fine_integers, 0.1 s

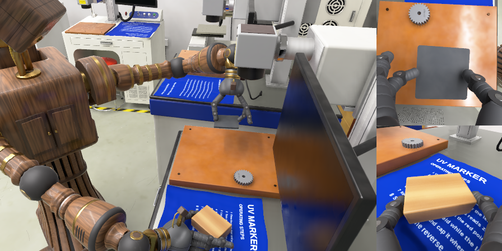R 736 239 -6, 11 93 -34, 99 -7 13, 101, tips 0 -61 145, 23 100 131, 0 58 146, -23 100 131. L 501 543 129, 34 -35 -87, -75 -66 -3, 69, tips 0 47 145, 23 -78 145, 0 -39 141, -23 -78 145. Camera 1080 -114 702, -64 51 -58, 62 79 1
73578,23878,-601,-14885,-15121,-11763,10100,0,-6081,14478,2303,10025,13116,0,5790,14623,-2303,10025,13117,50062,54263,12878,26155,-11901,7016,6855,0,4741,14493,2303,-7750,14521,0,-3885,14089,-2303,-7769,14517

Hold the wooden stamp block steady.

73566,23905,-557,-14880,-15127,-11764,9884,0,-5991,14501,2303,10016,13125,0,5618,14657,-2303,10016,13126,50097,53637,13724,26019,-12127,6992,5338,0,2980,14286,2303,-7802,14446,0,-1651,13560,-2303,-7733,14533
